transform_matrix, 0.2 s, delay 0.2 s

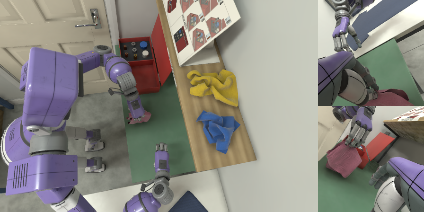R 480 -144 137, 8 38 -92, 18 91 39, 62, tips 15 8 125, 21 85 125, 4 85 125, -12 86 121. L 390 57 157, 6 1 -100, -30 95 -1, 0, tips 15 -42 124, 23 -52 125, 6 -51 126, -13 -47 122. Base. Camera 364 -247 1113, 15 34 -93, 98 -15 11
right matrix: -0.981 0.176 0.079 0.480 0.193 0.905 0.379 -0.144 -0.005 0.387 -0.922 0.137; gripper: 0.062; thumb: 0.015 0.008 0.125; index: 0.021 0.085 0.125; middle: 0.004 0.085 0.125; ring: -0.012 0.086 0.121
left matrix: -0.953 -0.297 0.063 0.390 -0.297 0.955 0.012 0.057 -0.064 -0.007 -0.998 0.157; gripper: 0.000; thumb: 0.015 -0.042 0.124; index: 0.023 -0.052 0.125; middle: 0.006 -0.051 0.126; ring: -0.013 -0.047 0.122
base: 0.000 0.000 0.000

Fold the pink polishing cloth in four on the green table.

right matrix: -0.970 0.215 0.110 0.473 0.241 0.876 0.418 -0.157 -0.007 0.432 -0.902 0.154; thumb: 0.015 0.008 0.124; middle: 0.004 0.086 0.125; ring: -0.012 0.086 0.122
left matrix: -0.908 -0.417 0.035 0.402 -0.417 0.909 0.014 0.061 -0.037 -0.002 -0.999 0.226; thumb: 0.021 -0.079 0.101; index: 0.019 -0.032 0.114; middle: 0.005 -0.038 0.119
